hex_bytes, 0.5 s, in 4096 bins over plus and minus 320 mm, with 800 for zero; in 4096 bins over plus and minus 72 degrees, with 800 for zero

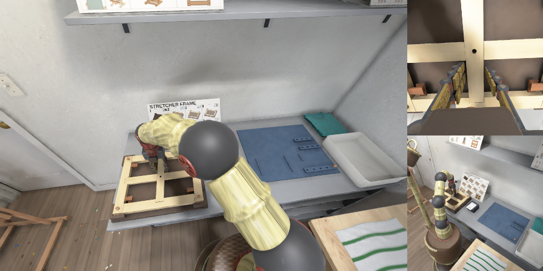R -226 739 422, 1 100 0, -99 1 -14, 45. Base. Camera 1608, 0 75 66, 100 0 0

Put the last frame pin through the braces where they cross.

81B7156AA8018018B9AA1800800800
